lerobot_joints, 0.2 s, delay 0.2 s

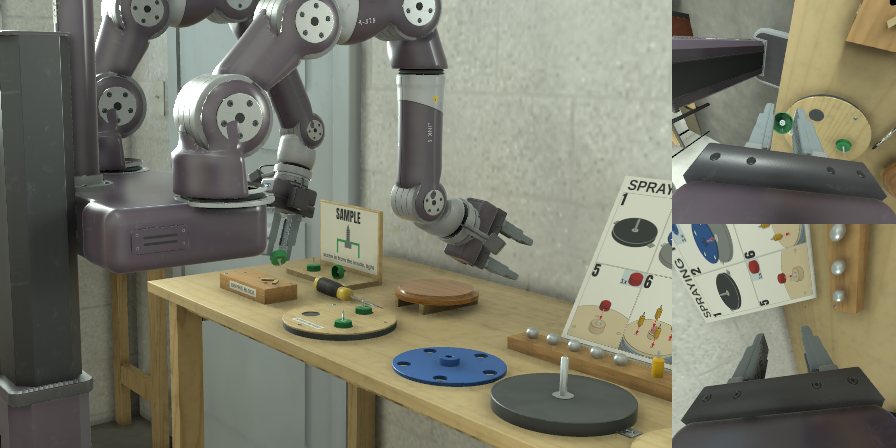R joints 8 42 27 111 -5 -62 -89, 557 -238 151, 88 -4 -47, -47 4 -88, 48. L joints -5 20 47 89 13 45 -93, 341 128 124, -35 -13 -93, 94 1 -35, 28. Torso joints 821. Base. Camera -526 -1237 447, 58 80 -17, 81 -59 1
{"right_j1.pos": 7.7, "right_j2.pos": 41.5, "right_j3.pos": 27.5, "right_j4.pos": 110.9, "right_j5.pos": -5.1, "right_j6.pos": -61.8, "right_j7.pos": -88.8, "right_grip.pos": 52, "left_j1.pos": -5.2, "left_j2.pos": 19.9, "left_j3.pos": 47.1, "left_j4.pos": 88.5, "left_j5.pos": 12.8, "left_j6.pos": 44.9, "left_j7.pos": -93.4, "left_grip.pos": 30, "t1.pos": 821.4, "forward.pos": 0.0, "left.pos": 0.0, "turn_left.pos": 0.0}

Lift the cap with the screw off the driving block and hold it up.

{"right_j1.pos": 9.1, "right_j2.pos": 47.3, "right_j3.pos": 29.1, "right_j4.pos": 104.0, "right_j5.pos": -33.6, "right_j6.pos": -73.5, "right_j7.pos": -83.9, "right_grip.pos": 52, "left_j1.pos": -2.0, "left_j2.pos": 10.9, "left_j3.pos": 51.4, "left_j4.pos": 87.0, "left_j5.pos": 50.0, "left_j6.pos": 47.9, "left_j7.pos": -127.3, "left_grip.pos": 24, "t1.pos": 821.8, "forward.pos": 0.0, "left.pos": 0.0, "turn_left.pos": 0.0}
